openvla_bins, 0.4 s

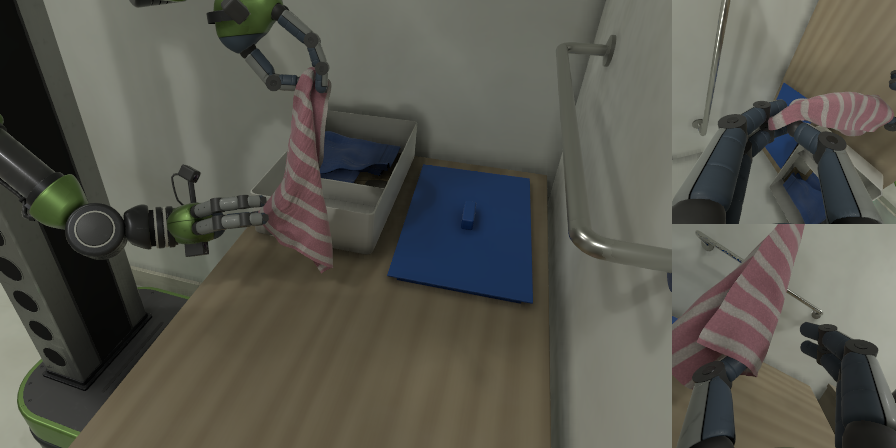R -95 -16 673, 92 -14 -36, -36 -4 -93, 35, tips 0 -27 146, 12 26 146, -12 26 147. L -27 -176 625, 71 68 20, -70 64 31, 0, tips 0 -3 142, 12 -6 147, -12 2 143. Base. Camera 574, -1 -81 -58

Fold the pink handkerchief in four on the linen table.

109 122 126 124 134 107 71 128 128 128 128 128 128 128 128 128 128 128 128 128 128 128 0 128 128 128 128 128 128 128 128 128 128 128 128
